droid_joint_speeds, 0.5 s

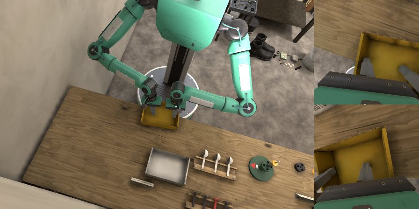R joints 50 27 -77 110 -136 75 68, 497 10 836, 24 31 -92, 22 -94 -25, 0. L joints 51 34 -78 120 -139 102 94, 467 128 852, 24 16 -96, 29 -95 -9, 0. Torso joints 678. Base. Camera 1045 135 2097, -43 -9 -90, -39 92 9

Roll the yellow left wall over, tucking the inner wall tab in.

[-0.01, 0.03, 0.00, 0.01, 0.00, -0.02, -0.01, 0.95, 0.16, 0.02, -0.17, 0.01, 0.11, 0.04, 0.11, 1.00, -0.001, 0.000, 0.000, 0.000]
